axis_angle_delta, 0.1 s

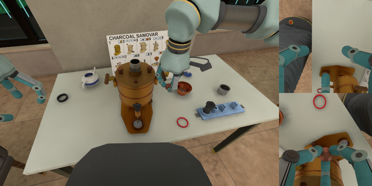R 437 -118 246, 3 -2 -100, -53 85 -3, 16, tips 0 -14 146, 14 8 146, -15 9 146. L 314 308 309, 0 0 -100, 70 72 0, 68, tips 0 42 146, 36 -21 146, -36 -21 147. Base. Camera 104 -1 572, 67 -1 -74, -2 -100 0

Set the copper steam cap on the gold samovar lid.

right position: 0.4 5.2 2.7; rotation: 0.52 0.51 0.69 0.9; gripper: 0.1; thumb: 0.0 1.3 -0.6; index: -1.6 -1.0 -0.9; middle: 1.5 -0.9 -0.9
left gripper: 6.8; thumb: 0.0 0.0 0.0; index: 0.0 0.0 0.0; middle: -0.1 0.0 0.0
base: 0.0 0.0 0.0
